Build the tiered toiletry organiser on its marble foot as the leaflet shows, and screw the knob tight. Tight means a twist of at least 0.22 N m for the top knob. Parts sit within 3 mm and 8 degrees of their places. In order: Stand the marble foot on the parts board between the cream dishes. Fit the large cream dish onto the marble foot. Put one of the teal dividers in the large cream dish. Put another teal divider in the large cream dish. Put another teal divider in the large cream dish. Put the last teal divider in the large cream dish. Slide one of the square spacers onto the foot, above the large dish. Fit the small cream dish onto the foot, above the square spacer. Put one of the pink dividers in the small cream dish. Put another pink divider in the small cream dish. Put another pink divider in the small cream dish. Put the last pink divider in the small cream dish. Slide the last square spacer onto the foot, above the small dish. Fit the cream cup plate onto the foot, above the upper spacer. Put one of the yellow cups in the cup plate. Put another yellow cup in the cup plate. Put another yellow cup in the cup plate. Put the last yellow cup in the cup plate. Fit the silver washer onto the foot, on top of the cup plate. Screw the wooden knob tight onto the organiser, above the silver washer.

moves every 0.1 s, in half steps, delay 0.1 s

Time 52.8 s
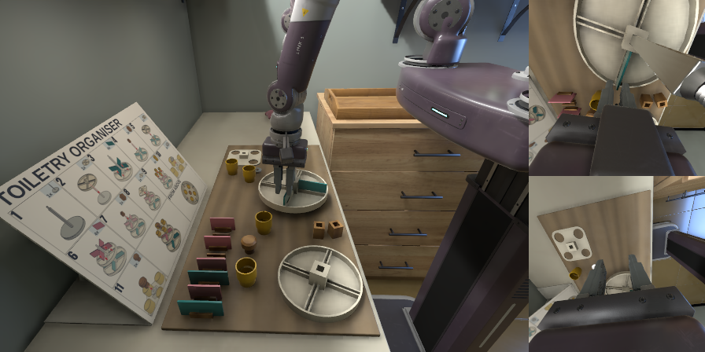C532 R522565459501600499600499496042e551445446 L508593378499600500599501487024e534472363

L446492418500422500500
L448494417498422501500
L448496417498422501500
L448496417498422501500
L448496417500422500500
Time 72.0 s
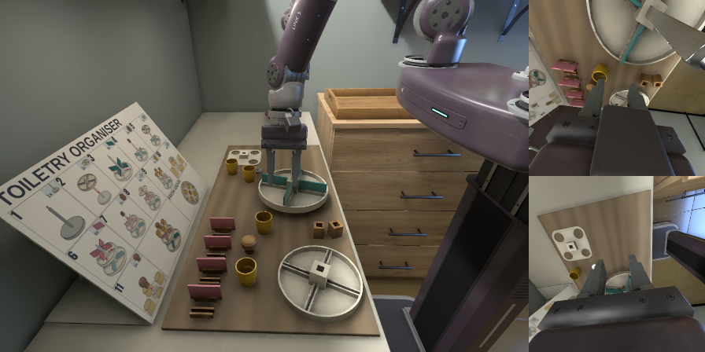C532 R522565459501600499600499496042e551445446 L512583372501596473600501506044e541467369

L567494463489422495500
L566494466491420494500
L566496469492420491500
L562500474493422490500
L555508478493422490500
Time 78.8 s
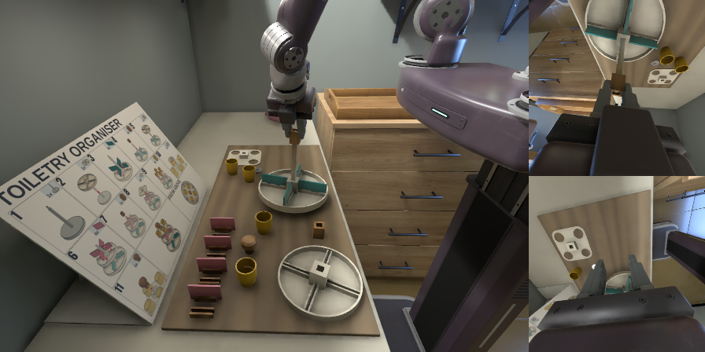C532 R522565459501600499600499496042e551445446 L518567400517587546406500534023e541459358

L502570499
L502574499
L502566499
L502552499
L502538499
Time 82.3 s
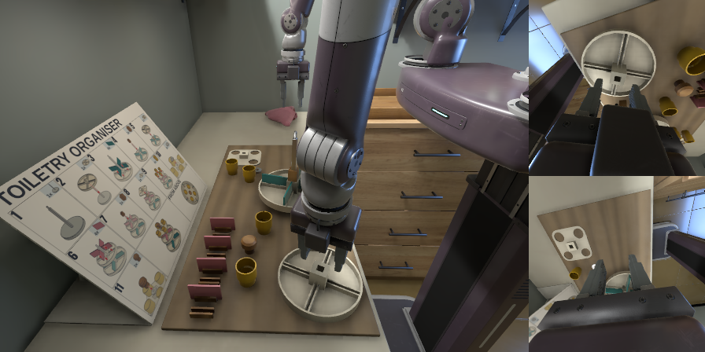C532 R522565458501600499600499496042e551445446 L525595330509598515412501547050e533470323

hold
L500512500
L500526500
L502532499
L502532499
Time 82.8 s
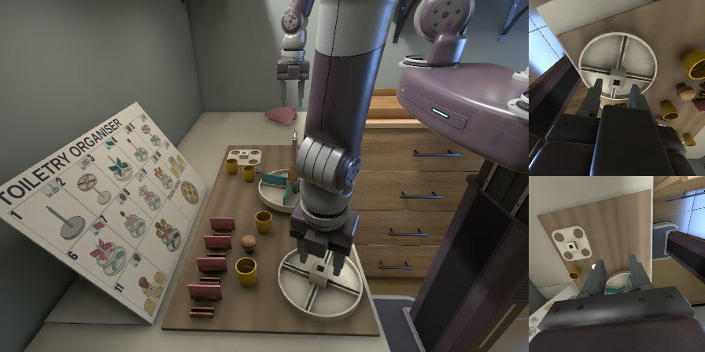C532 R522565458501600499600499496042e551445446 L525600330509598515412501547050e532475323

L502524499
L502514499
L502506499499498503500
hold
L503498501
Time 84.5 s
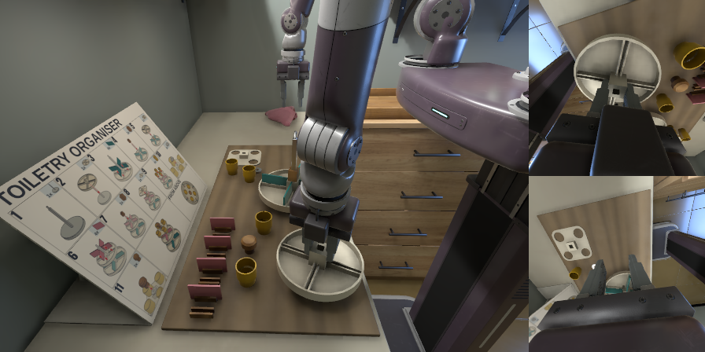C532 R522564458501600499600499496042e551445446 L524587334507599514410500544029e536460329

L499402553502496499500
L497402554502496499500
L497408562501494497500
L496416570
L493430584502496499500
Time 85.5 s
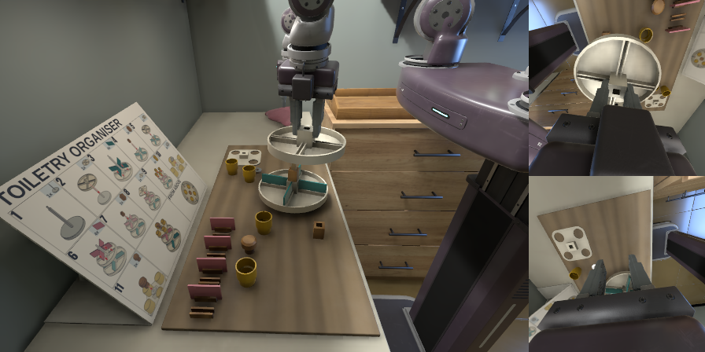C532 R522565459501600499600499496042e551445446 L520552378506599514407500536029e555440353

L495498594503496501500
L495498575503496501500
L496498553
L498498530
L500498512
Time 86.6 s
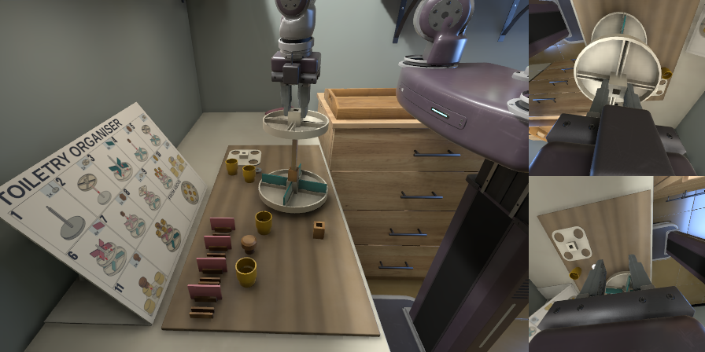C532 R522565459501600499600499496042e551445446 L517552400505599516406499533029e554445363

L503518498
L503518498
L501520497
L501524497
L503534498
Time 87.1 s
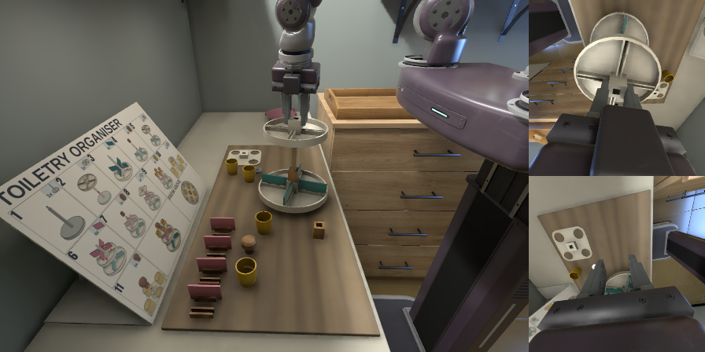C532 R522565459501600499600499496042e551445446 L518558400505599515405500533029e551449365

L503542498
L502552499
L502558499
L501556497
L501550497501500502500
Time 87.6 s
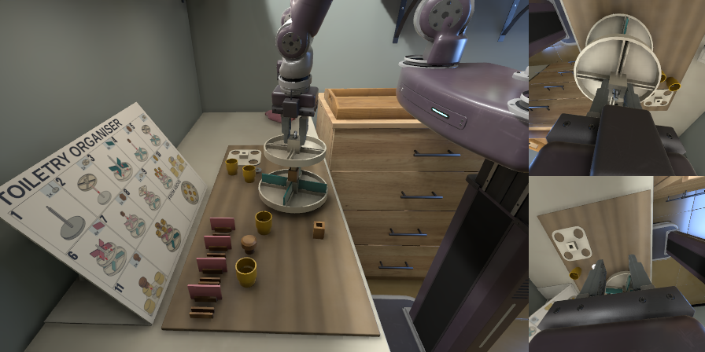C532 R522565459501600499600499496042e551445446 L518572399505599515405500533029e545458369

L501538497
L502528499
L502518499
L501508497
L501502497
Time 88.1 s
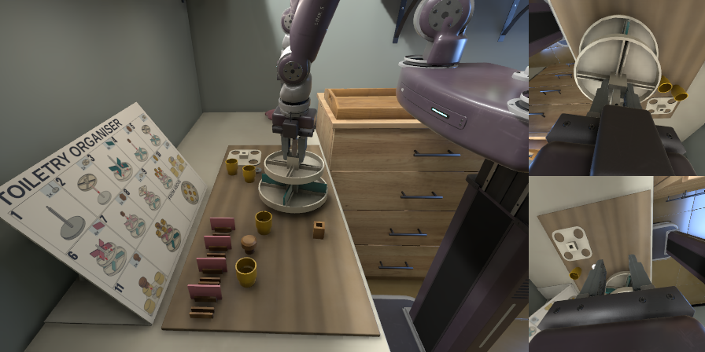C532 R522565459501600499600499496042e551445446 L518581399505599516406499533029e543464371

hold
hold
L502502499500500500513
hold
hold
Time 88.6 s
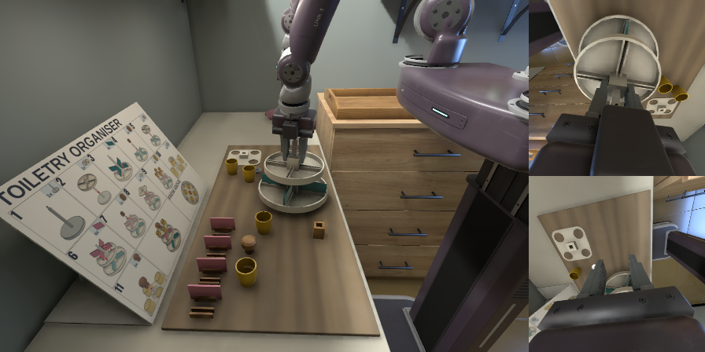C532 R522565459501600499600499496042e551445446 L518582400505599516406500533042e542464371

hold
L502494496
L501482494500502500500
L499468491498508501500
L487458480497528502500
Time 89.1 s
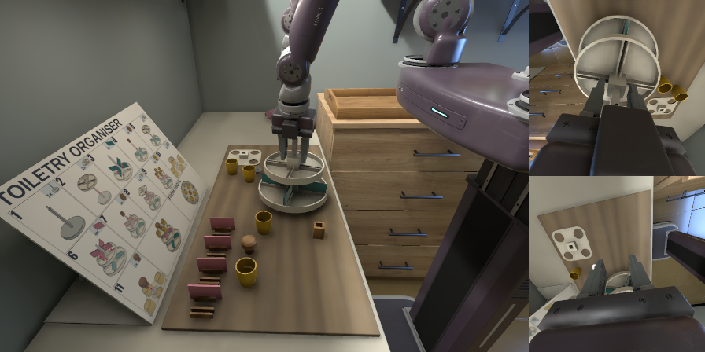C532 R522565459501600499600499496042e551445446 L518579399505599515406500534042e543462370

L470456465495550503500
L448478450493564504500
L430506441492568505482
L421526437493564507500
L421536437493560507500
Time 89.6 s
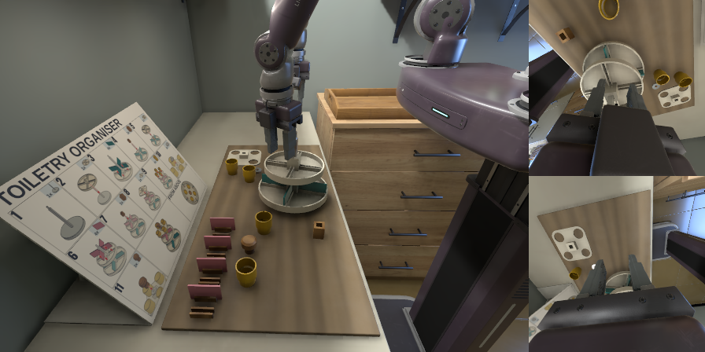C532 R522565459501600499600499496042e551445446 L504575388507600507435500576024e537464363

L422540439496558508500
L423540441497556509500
L425544441497556509500
L429548446497552509500
L443546456498542508500
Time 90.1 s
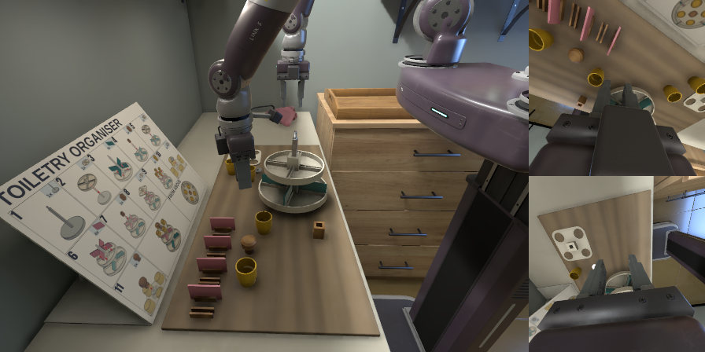C532 R522565459501600499600499496042e551444447 L483587372503600500484500599024e526481356

L459544467499530506500
L478534481501518504500
L492524491
L498512497499502503500
hold
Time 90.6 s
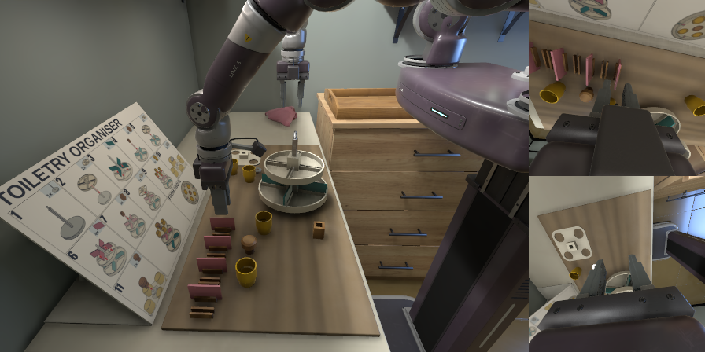C532 R522565459501600499600499496042e551444447 L475596366500600499504500600024e523490353

hold
hold
L502510499
L502524499
L502532499
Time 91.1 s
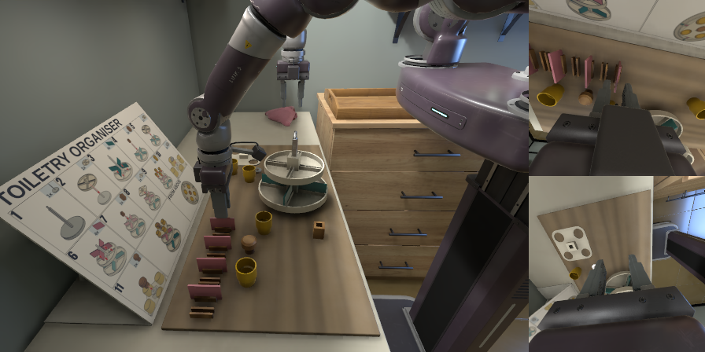C532 R522565459501600499600499496042e551444447 L475599366500600499504501600024e522493354

L502532499
L503524498
L503516498
hold
hold
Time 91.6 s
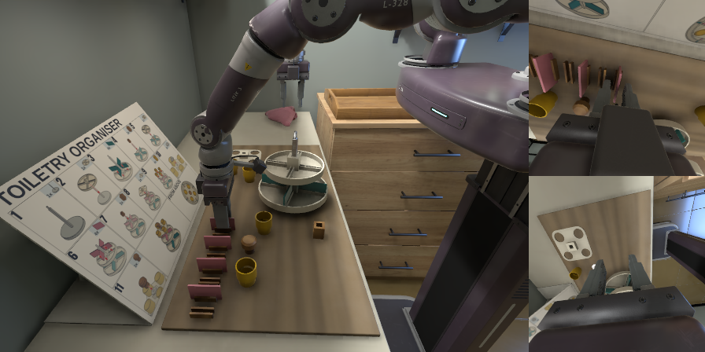C532 R522565459501600499600499496042e551444447 L475605366500600499504501600024e522498354

L503498498500500500476
hold
hold
hold
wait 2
L502484499
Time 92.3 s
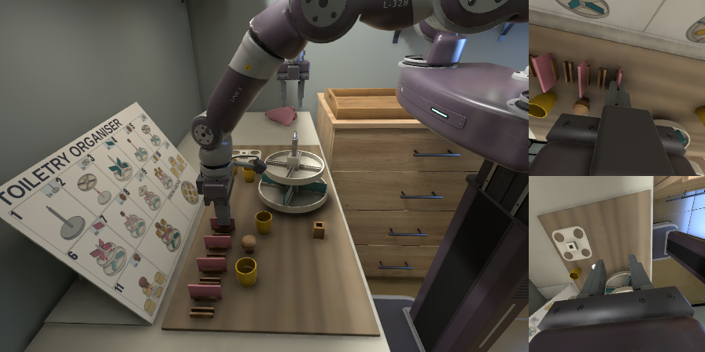C532 R522565459501600499600499496042e551444447 L475605366500600499504501600003e522498354

L503466501
L512444511500504500500
L524432522500510500500
L538424535500512500500
L548422547499514498500
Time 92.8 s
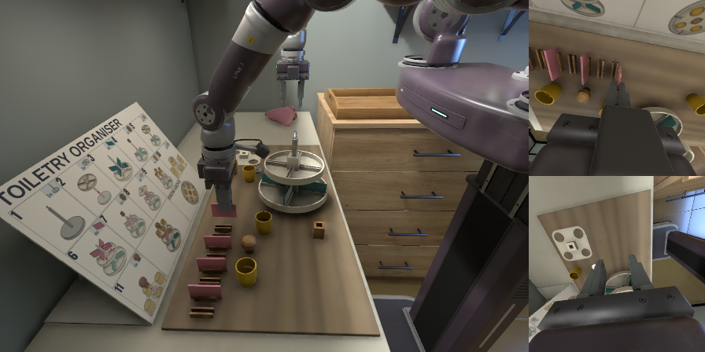C532 R522565459501600499600499496042e551444447 L478592370499600499509501600003e526482357

L552422554501514497500
L555428557501514497500
L561436563501516497500
L564446568501516497500
L566464571500514500500
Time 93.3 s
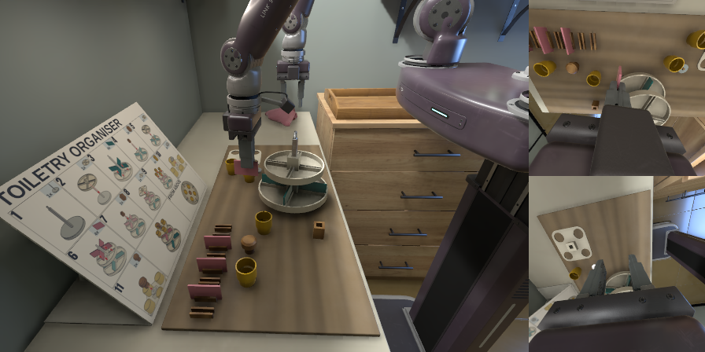C532 R522565459501600499600499496042e551445446 L492573386499600499523501597003e538465366

L568486570500514500500
L558508560501512497500
L543522544501508497500
L525526524502504499500
L511522509
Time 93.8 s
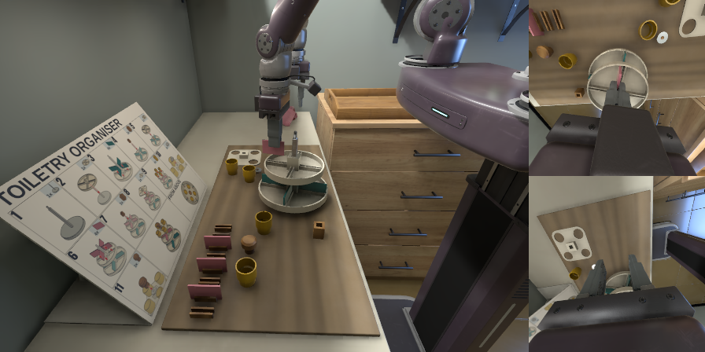C532 R522565459501600499600499496042e551445446 L507574402500600499532501595003e544465375

L503510501
L503502498
hold
hold
hold
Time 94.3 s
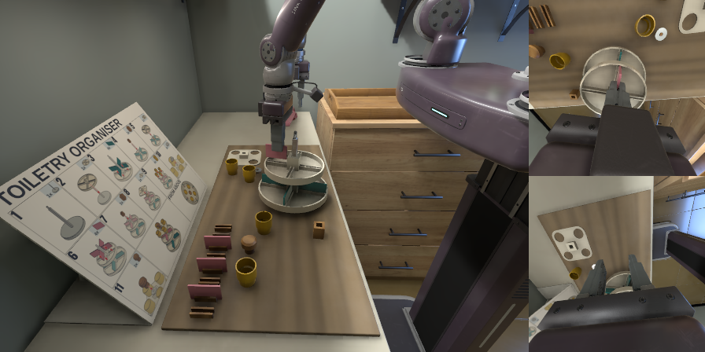C532 R522565459501600499600499496042e551445446 L507576403500600499533501594003e544466375

hold
L505502497
L510508493
L508510495
L505510497
L503514498500502500500
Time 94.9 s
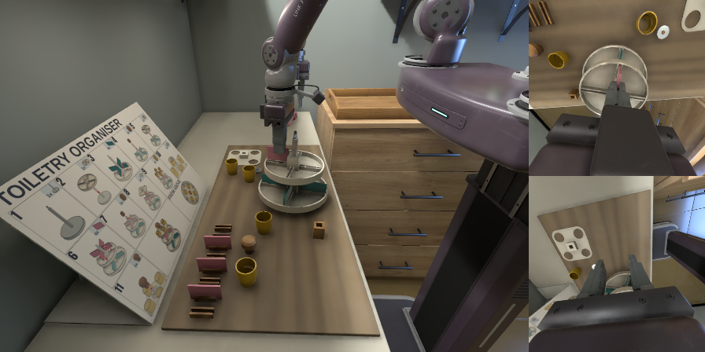C532 R522565459501600499600499496042e551445446 L508578402500600499533501594003e543467376

L502516499
L502512499
L502506499
L503502498
hold
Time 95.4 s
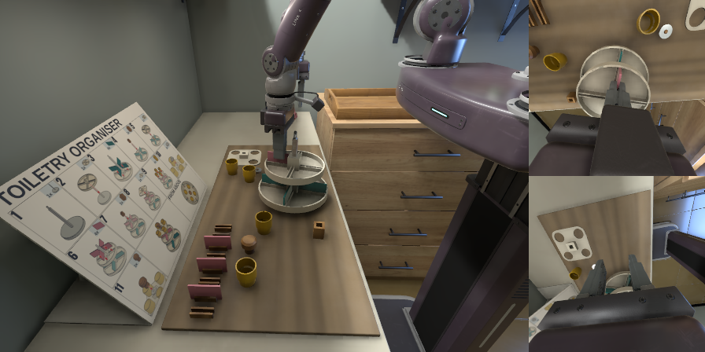C532 R522565459501600499600499496042e551445446 L508582403500600499534501594003e543470376

hold
hold
L501498497500500500513
hold
hold
hold
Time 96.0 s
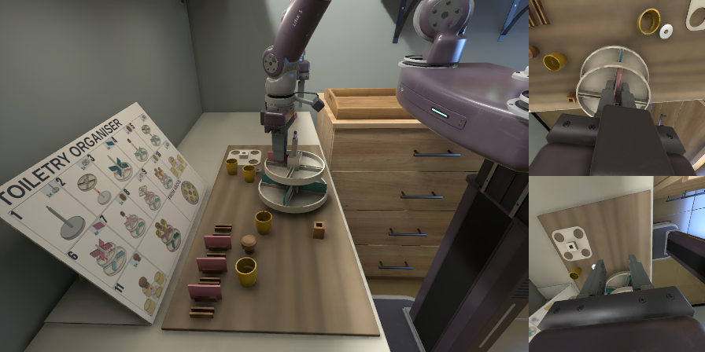C532 R522565459501600499600499496042e551445446 L508582402500600499534501594016e543470376

L503490498
L503476498
L497462492500496500500
L488452479500492500500
L475462459500488500500
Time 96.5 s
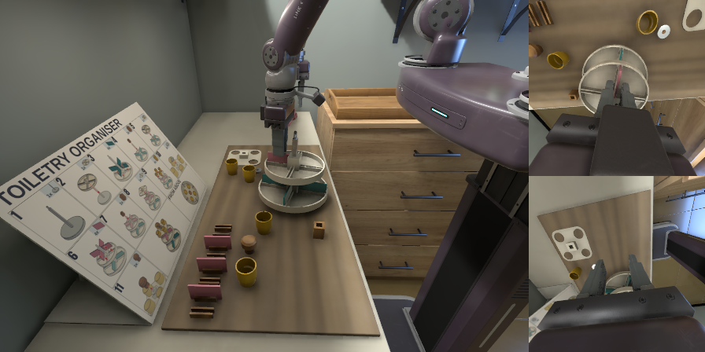C532 R522565459501600499600499496042e551445446 L508576401500600499532501595016e544464374

L460486435500486500500
L450508420500486500508
L448524417500488500500
L447532420498488501500
L447534420498488501500
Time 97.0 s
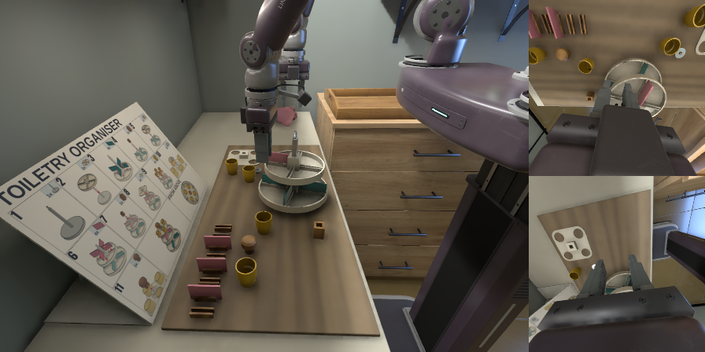C532 R522565459501600499600499496042e551445446 L495576383500600500520500598024e535467362

L449532419499490503500
L449534419499490503500
L450536420501488502500
L451540422501488502500
L459542434498492501500
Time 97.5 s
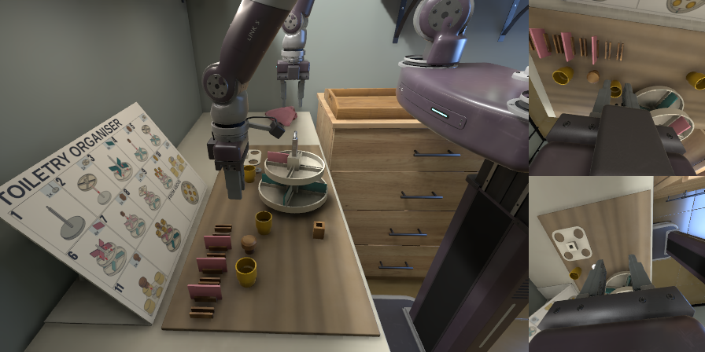C532 R522565459501600499600499496042e551444447 L481586361500600500509500600024e525478349

L469542449498494501500
L479536468499496503500
L490526485
L498516494499498503500
hold
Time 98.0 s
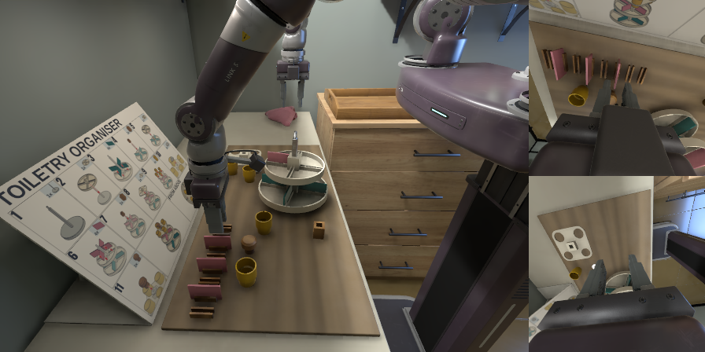C532 R522565458501600499600499496042e551444447 L474596351500600500505500600024e522488344

hold
L502498499
hold
hold
L502510499
L502524499
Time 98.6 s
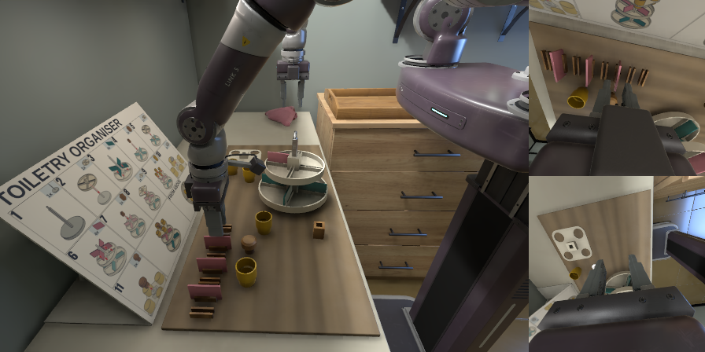C532 R522565459501600499600499496042e551444447 L474597351499600500504500600024e521489344

L502532499
L502534499
L503526501
L504514499
L502504499
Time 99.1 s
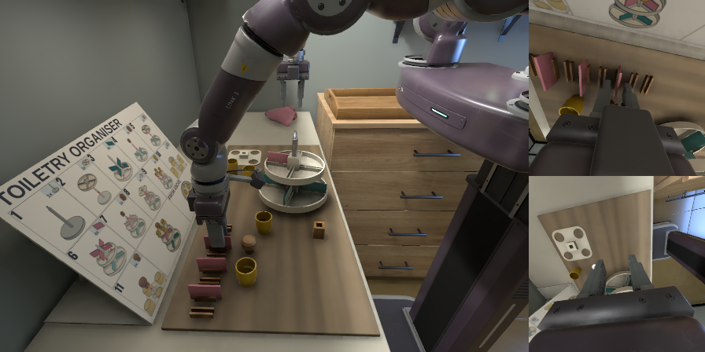C532 R522565459501600499600499496042e551444446 L474605351500600500504500600024e520495345

hold
hold
L502498499500500500476
hold
hold
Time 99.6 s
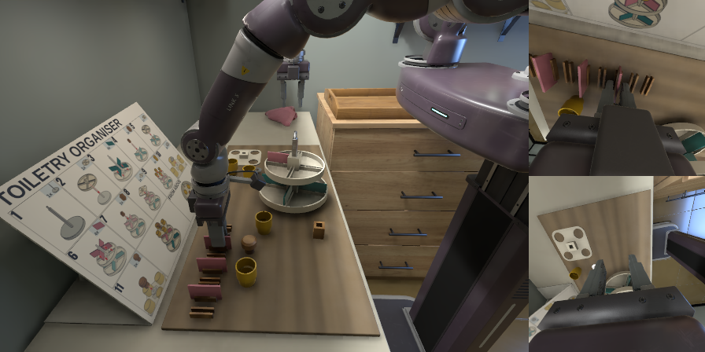C532 R522565459501600499600499496042e551444447 L474605351500600500504500600003e520496345

hold
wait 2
L503484498
L504470499500498500500
L510452508500486500500
L521440517500470500500
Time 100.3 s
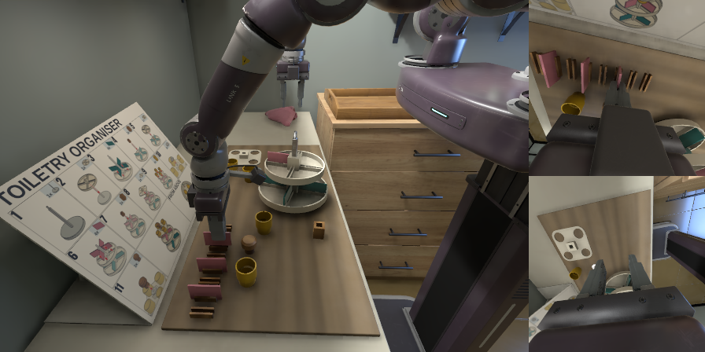C532 R522565458501600499600499496042e551444447 L475599352499600500499500600003e521490345

L536432529499458498500
L549430542501450497500
Re499502503 L555430547502446499500e529422529
L557432551502446499500
L560438554501446497500
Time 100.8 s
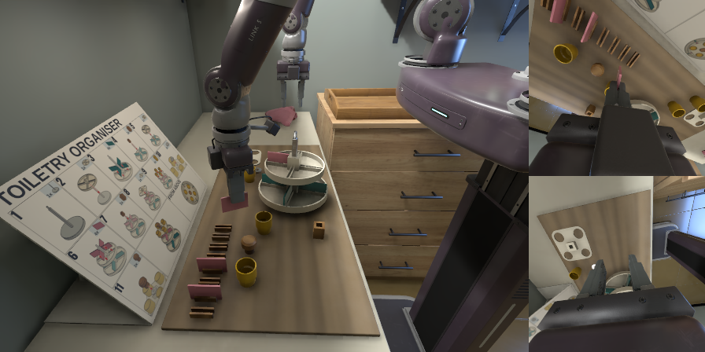C532 R522565459501600499600499496042e551445447 L487581363498600500455500589003e530468352

L563444556501446497500
L567454559501444497500
L571464561501444497500
L572482563502446499500
L571498561502450499500
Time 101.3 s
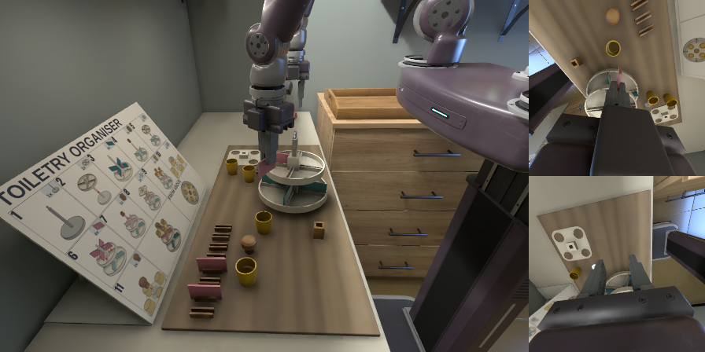C532 R522565459501600499600499496042e551445446 L505570380499600499416499555003e542456362

L559514550502460499500
L540524536502472499500
L524526518502484499500
L511518505500492500500
L504510499
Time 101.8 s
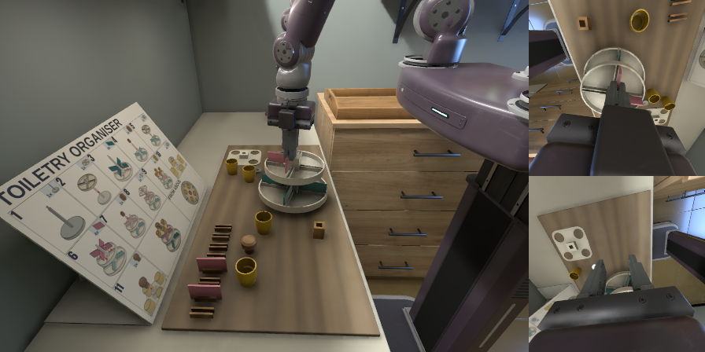C532 R522565459501600499600499496042e551445446 L514575389500600499406500533003e545459369

hold
hold
hold
L504502502
L504506507
L503510505
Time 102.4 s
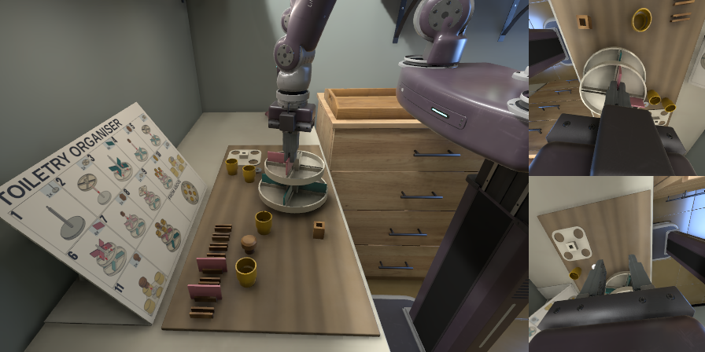C532 R522565459501600499600499496042e551445446 L515577389500600499406500533003e544460370

L503512501503502501500
L503514498
L503516498
L502512499500500500500
L502506499
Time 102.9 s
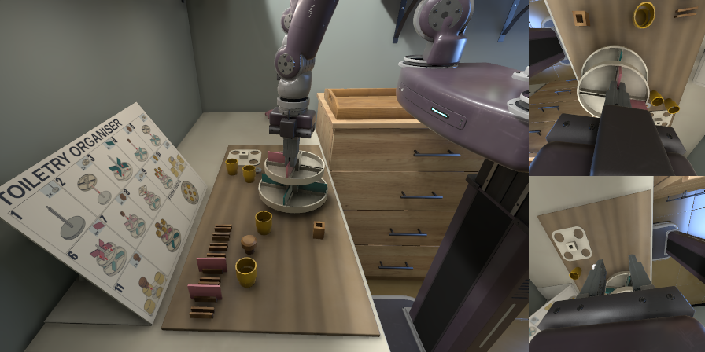C532 R522565459501600499600499496042e551445446 L515581390500600500406500534003e543463371

hold
hold
L501498497
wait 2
L502498499500500500513
hold
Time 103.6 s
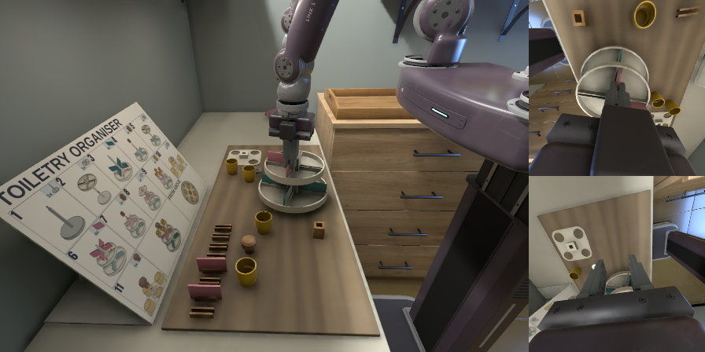C532 R522565459501600499600499496042e551445446 L515581390500600500406500534004e543463371

hold
hold
hold
L502486496
L501472494500502500500
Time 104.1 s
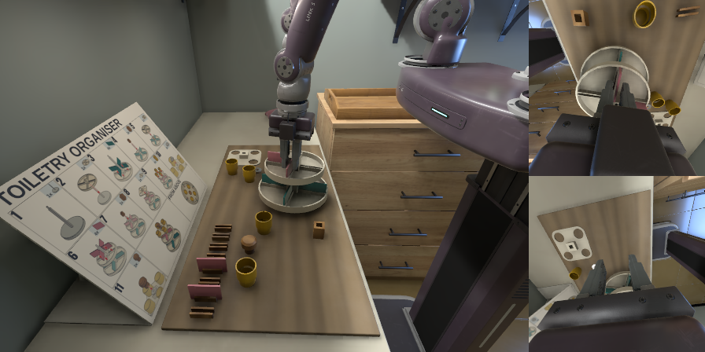C532 R522565459501600499600499496042e551445446 L515581390500600500406500534016e543462371

L488468479500512500500
L473468458500526500508
L454478437500540500500
L441490421500550500500
L440502415500552500500
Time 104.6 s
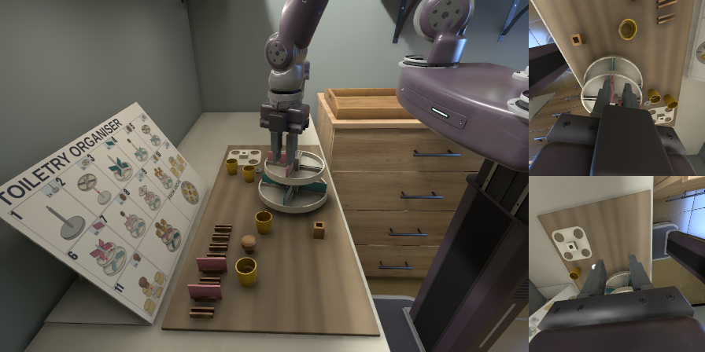C532 R522565459501600499600499496042e551445446 L507574380500600500417500555024e540459360

L440510415498554501500
L441518417498556501500
L441526417498556501500
L442532419498554501500
L443538420499554503500
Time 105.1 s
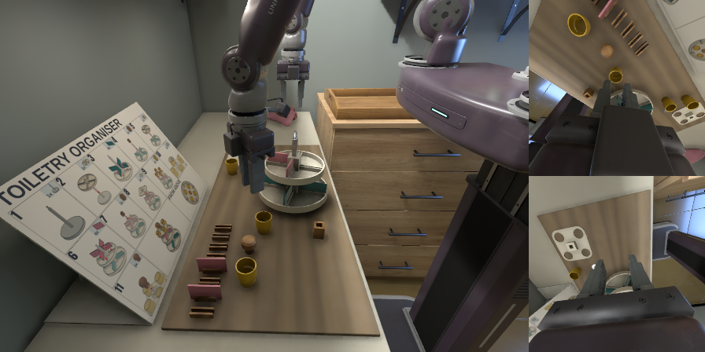C532 R522565459501600499600499496042e551445447 L490579357501600500456500590024e529467346

L444542422499552503500
L447546427498550504500
L457546442498540504500
L470546458498530501500
L484536475498518501500
